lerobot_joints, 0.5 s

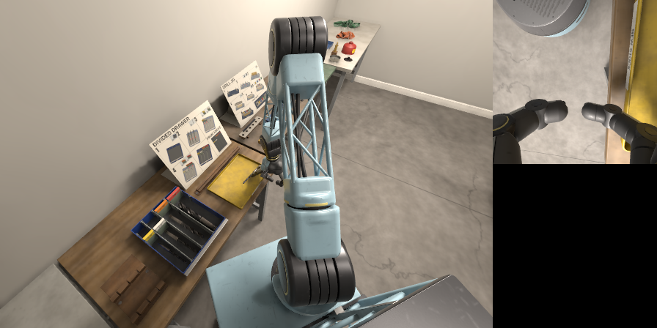R joints 16 47 -1 120 -19 22 -29, 529 -186 33, -17 -10 -98, 85 50 -19, 17, tips 0 -21 158, 30 125 156, 0 19 160, -30 125 156. Torso joints 596. Camera 11 176 941, 59 -23 -78, -36 -93 0
{"j1.pos": 16.0, "j2.pos": 47.0, "j3.pos": -1.4, "j4.pos": 120.1, "j5.pos": -19.2, "j6.pos": 21.7, "j7.pos": -29.1, "grip.pos": 11, "thumb_x.pos": 0.0, "thumb_y.pos": -21.1, "thumb_z.pos": 157.8, "index_x.pos": 30.3, "index_y.pos": 125.1, "index_z.pos": 156.5, "middle_x.pos": 0.0, "middle_y.pos": 19.0, "middle_z.pos": 160.4, "ring_x.pos": -30.3, "ring_y.pos": 125.4, "ring_z.pos": 156.3, "t1.pos": 595.5}

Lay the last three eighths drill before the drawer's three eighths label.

{"j1.pos": 16.2, "j2.pos": 45.3, "j3.pos": -0.5, "j4.pos": 120.0, "j5.pos": -18.6, "j6.pos": 23.4, "j7.pos": -29.4, "grip.pos": 11, "thumb_x.pos": 0.0, "thumb_y.pos": -21.4, "thumb_z.pos": 158.3, "index_x.pos": 30.3, "index_y.pos": 124.4, "index_z.pos": 157.3, "middle_x.pos": 0.0, "middle_y.pos": 18.9, "middle_z.pos": 159.9, "ring_x.pos": -30.3, "ring_y.pos": 125.1, "ring_z.pos": 157.1, "t1.pos": 595.6}
